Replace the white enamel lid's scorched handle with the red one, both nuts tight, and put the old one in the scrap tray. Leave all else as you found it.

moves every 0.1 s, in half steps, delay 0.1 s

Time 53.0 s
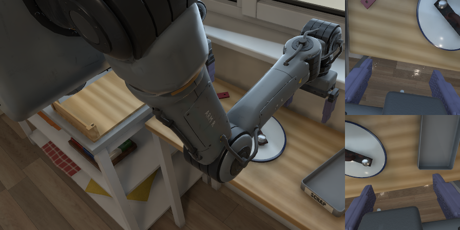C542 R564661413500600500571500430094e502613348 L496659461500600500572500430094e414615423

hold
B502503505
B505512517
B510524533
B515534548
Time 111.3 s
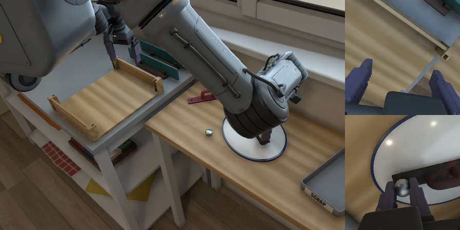C542 R544704436500600500477500597024e522610368 L430671515500600500593500463094e370627448

hold
hold
hold
hold
R508474498500512500500
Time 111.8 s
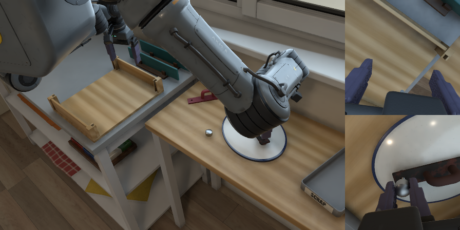C542 R544703436500600500477500597024e522609368 L430671515500600500593500463094e370627448

R517450495500528500500
R535460491500552500500
R546482487499572502500
R551494488501580502500e490512515
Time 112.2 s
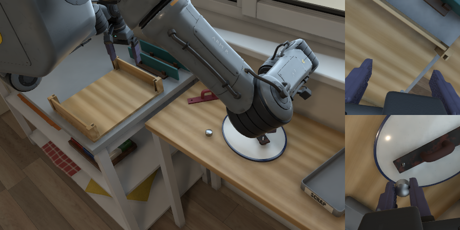C542 R551695434500600500515500599024e523609367 L430671515500600500593500463094e370627448

R553498488500582500500
R554502485499582498500
R554502485499582498500
R554510485500582500500
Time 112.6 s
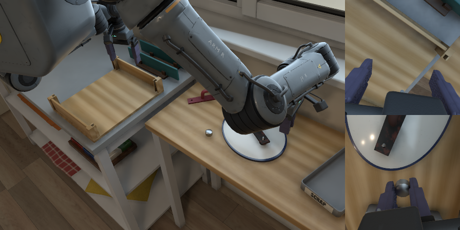C542 R562695431500600500571500570024e522611371 L430671515500600500593500463094e370627448

R551524488500578500500
R539546491500562500500
R525566493500542500500
R514576496499522498500
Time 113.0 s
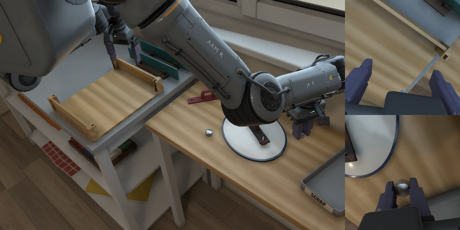C542 R571705429499600500596501529024e522612377 L430671515500600500593500463094e370627448

R504572499
R500554500
R500536500499498498512
R502518499
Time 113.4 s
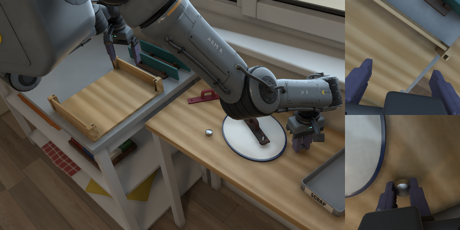C542 R572717428500600500597500526024e521613382 L430671515500600500593500463094e370627448

hold
hold
hold
hold
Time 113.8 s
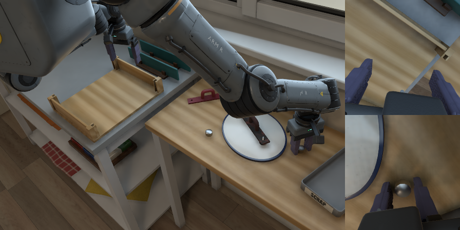C542 R572718428500600500596500526036e521613382 L430671515500600500593500463094e370627448

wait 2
R500472500
R500444500e494502471
R502428499e494502471
R498422501501502502540
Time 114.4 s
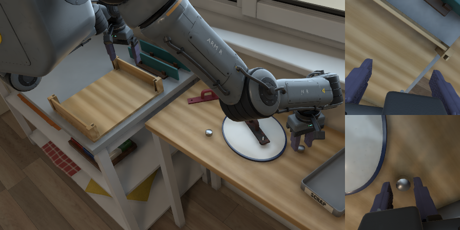C542 R572710429500600500596500526036e520613377 L430671515500600500593500463094e370627448

R491420506501512502500
R481428514500526500500
R462454527498550501500
R446482538499570502500
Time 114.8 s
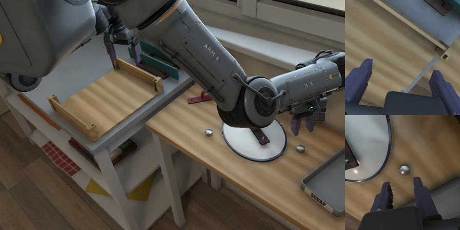C542 R569694431501600500599499512038e517616377 L431671515500600500593500463094e370627448

R439496544501578502500e439538544
R441500541500578500500e432538548
R441500543500578500500e414538559
R444500544500578500500e393538564
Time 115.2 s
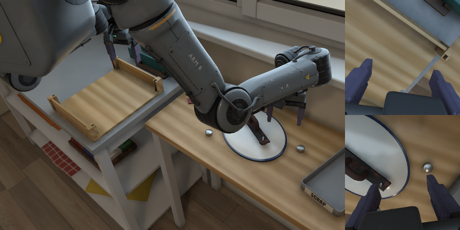C542 R556692440500600501589500454076e501624388 L430671515500600500593500463094e370627448

R439502544498578501500e392528546
R440502537498576501500
R449500533500568500500
R462498527500552500500
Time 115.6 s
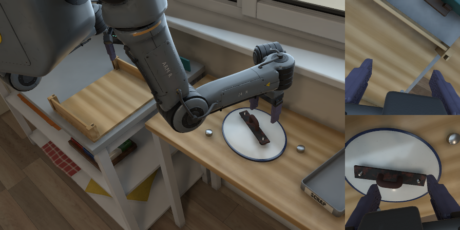C542 R543693449500600500548500412076e482629394 L430671515500600500593500463094e370627448

R479498516500528500500
R493500506
hold
R500500500500500500500
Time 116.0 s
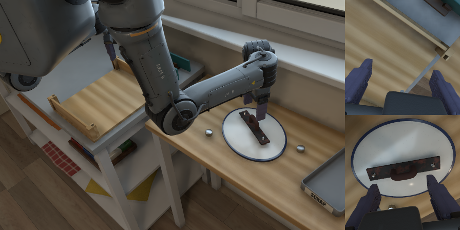C542 R539692452500600500530500405076e480629394 L430671515500600500593500463094e370627448

hold
R500504500
R502522499
R501540498
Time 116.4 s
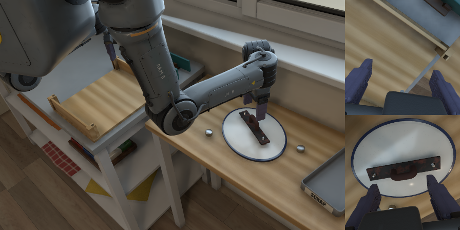C542 R539693452500600500530500405076e481629392 L430671515500600500593500463094e370627448

R501550496
R499550498
R500544500
R500534500
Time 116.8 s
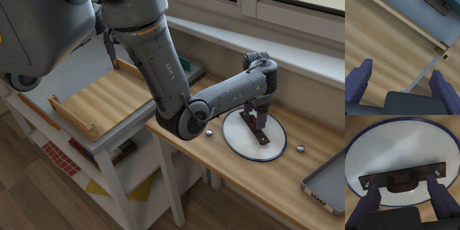C542 R539704452499600500530500405076e488628387 L430671515500600500593500463094e370627448

R499518498
hold
hold
R500500500501500498460
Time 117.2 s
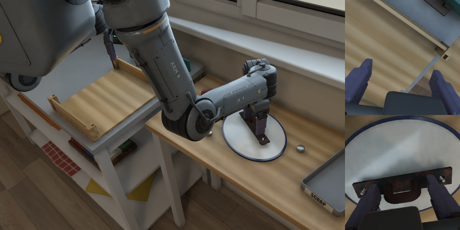C542 R539708451500600500530500405076e490628386 L430671515500600500593500463094e370627448

R500500500499500498460
R500500500500500500460
hold
R500500500500500500460
